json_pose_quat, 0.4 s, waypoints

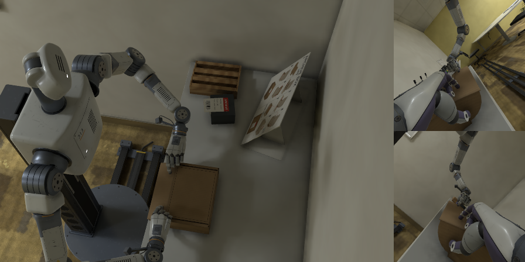R 371 -106 62, 3 62 -78, -12 78 61, 37, tips 15 12 124, 16 84 125, 6 44 71, -10 41 63, -21 40 57. L 365 121 66, 7 -52 -85, 7 86 -51, 40, tips 15 -9 124, 15 -84 125, 6 -44 77, -10 -40 65, -22 -40 59. Camera 686 -719 1793, -13 51 -85, 98 20 -3
{"right": {"position": [0.371, -0.106, 0.062], "rotation": [0.034, -0.054, 0.942, 0.328], "gripper": 0.037, "thumb": [0.015, 0.012, 0.124], "index": [0.016, 0.084, 0.125], "middle": [0.006, 0.044, 0.071], "ring": [-0.010, 0.041, 0.063], "little": [-0.021, 0.040, 0.057]}, "left": {"position": [0.365, 0.121, 0.066], "rotation": [0.045, 0.023, 0.962, -0.267], "gripper": 0.040, "thumb": [0.015, -0.009, 0.124], "index": [0.015, -0.084, 0.125], "middle": [0.006, -0.044, 0.077], "ring": [-0.010, -0.040, 0.065], "little": [-0.022, -0.040, 0.059]}}

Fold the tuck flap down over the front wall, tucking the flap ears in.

{"right": {"position": [0.373, -0.101, 0.052], "rotation": [0.024, -0.065, 0.920, 0.386], "gripper": 0.024, "thumb": [0.015, 0.013, 0.124], "index": [0.016, 0.079, 0.125], "middle": [0.006, 0.044, 0.070]}, "left": {"position": [0.366, 0.122, 0.061], "rotation": [0.043, 0.021, 0.964, -0.260], "gripper": 0.024, "index": [0.015, -0.075, 0.125], "middle": [0.006, -0.044, 0.075], "little": [-0.021, -0.039, 0.060]}}
